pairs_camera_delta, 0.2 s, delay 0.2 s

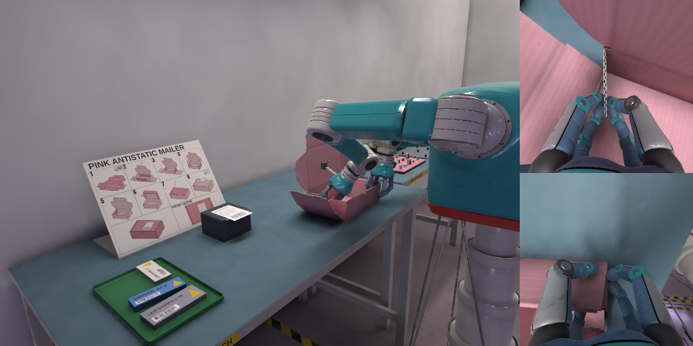R 448 82 1309, -8 96 25, 2 25 -97, 19, tips 0 -23 120, 9 0 118, 0 10 118, -26 0 122. L 231 106 1231, -53 72 45, -27 -64 72, 0, tips 0 5 121, 9 0 124, 0 -8 122, -6 0 122. Base. Camera 1282, -5 -96 -27

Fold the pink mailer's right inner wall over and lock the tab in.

R: position x=+3 y=+0 z=+4 rotation rx=-4.4 ry=-1.2 rz=+4.1 grip=-19 thumb thumb_x=+0 thumb_y=+9 thumb_z=-3 index index_x=-10 index_y=+0 index_z=-5 middle middle_x=+0 middle_y=-11 middle_z=-6 ring ring_x=+23 ring_y=+0 ring_z=-11 | L: position x=-1 y=+7 z=+1 rotation rx=+0.0 ry=+0.0 rz=-0.5 grip=-1 thumb thumb_x=-3 thumb_y=-23 thumb_z=-18 index index_x=-27 index_y=-2 index_z=-19 middle middle_x=-6 middle_y=+36 middle_z=-36 ring ring_x=+34 ring_y=-1 ring_z=-32 | base forward=+0 left=+0 turn_left=+0.0
